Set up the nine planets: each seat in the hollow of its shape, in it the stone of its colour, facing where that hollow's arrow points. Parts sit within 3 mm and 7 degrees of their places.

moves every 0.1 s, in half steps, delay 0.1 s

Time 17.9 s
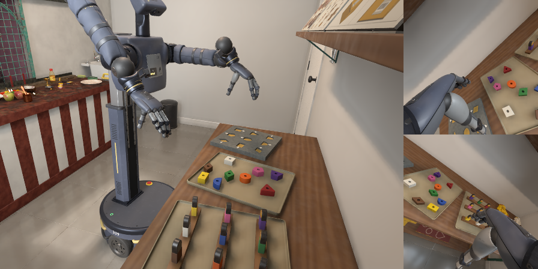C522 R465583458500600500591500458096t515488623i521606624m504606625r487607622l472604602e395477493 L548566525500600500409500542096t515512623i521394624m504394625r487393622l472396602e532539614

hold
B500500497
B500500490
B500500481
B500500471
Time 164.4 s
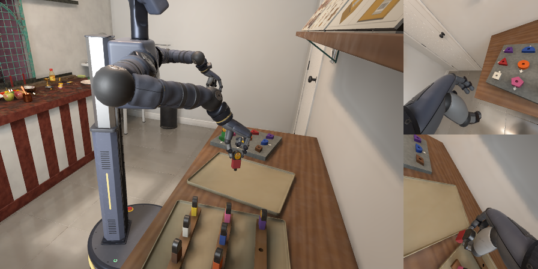C522 R539600452503599489598500522012t515528624i515566625m507545563r490542556l478542551e455534399 L523588627500600500411500454051t515487624i524421625m506420625r490460566l479461560e445546676

R500498503 L500500503 B500500536
B500500543
R501500502 L498500501 B500500550
R501500502 B500500556
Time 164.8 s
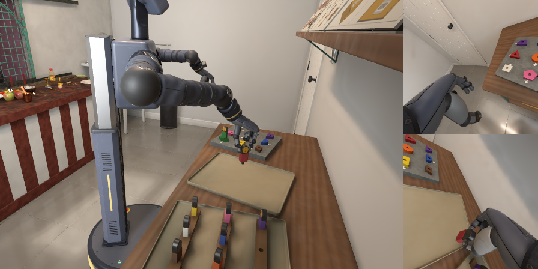C522 R549600467504599489594500534012t515528624i515566625m507545563r490542556l478542551e473534404 L510588639500600500418500443051t515487624i524421625m506420625r490460566l479461560e427545677

L498500501 B500500562
B500500567
L498500501 B500500572
B500500575
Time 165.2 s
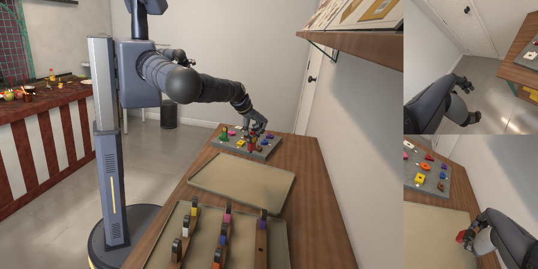C522 R559600490506599490586500550012t515528624i515566625m507545563r490542556l478542551e492534413 L490588653500600500429500429051t515487624i524421625m506420625r490460566l479461560e406545675

B500500578
B500500580
R501498502 B500500581
B500500581
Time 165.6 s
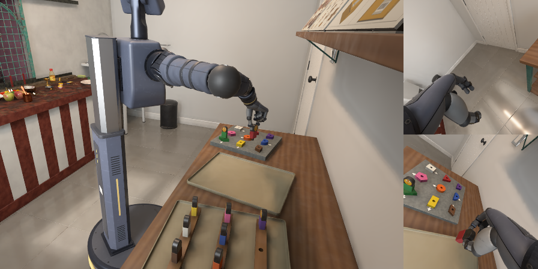C522 R566600524508599492572500570012t515528624i515566625m507545563r490542556l478542551e519534432 L460588665500600500449500414051t515487624i524421625m506420625r490460566l479461560e373545667

B500500580
B500500579
B500500577
B500500574
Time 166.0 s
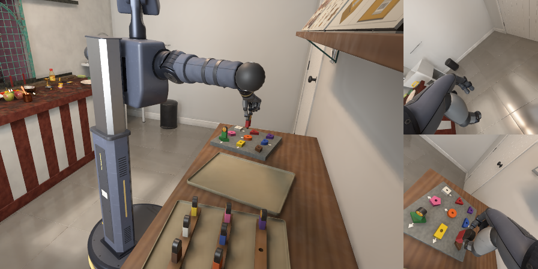C522 R564600563510599494550500587012t515528624i515566625m507545563r490542556l478542551e547535465 L424588669500600500474500403051t515487624i524421625m506420625r490460566l479461560e336545645

B500500570
R498500498t500516496r500501499 B500500565
B500500560
R500500498 B500500554
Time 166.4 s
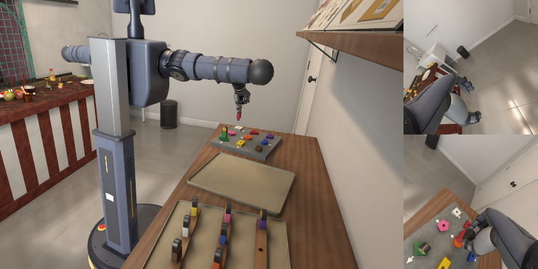C522 R557600587511599496534500594012t515528624i515566625m507545563r490543556l478542551e556535485 L400588667500600500492500400051t515487624i524421625m506420625r490460566l479461560e320545629

B500500548
B500500541
B500500533
R501498498 B500500525
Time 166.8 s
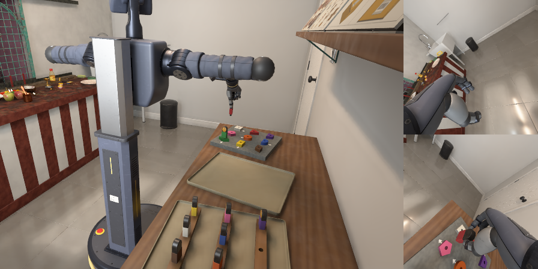C522 R549600605512599498520500598012t514528625i515566625m507545563r490543556l478542551e562535505 L382588662500600500506500400051t515487624i524421625m506420625r490460566l479461560e307545612

L503498499 B500500517
R502500496 L504498500 B500500509
L502500501 B503500502
B513500499
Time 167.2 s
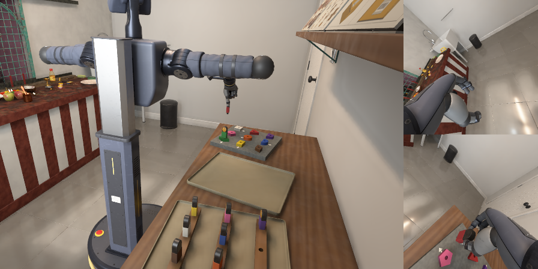C522 R546600610512599498516500599012t514528625i515566625m507545563r490543556l478542551e564534513 L376588660500600500510500401051t515487624i524421625m506420625r490460566l479461560e303545605

R501500503 B527500499
L503504508 B540500500
B550500500
B557500500
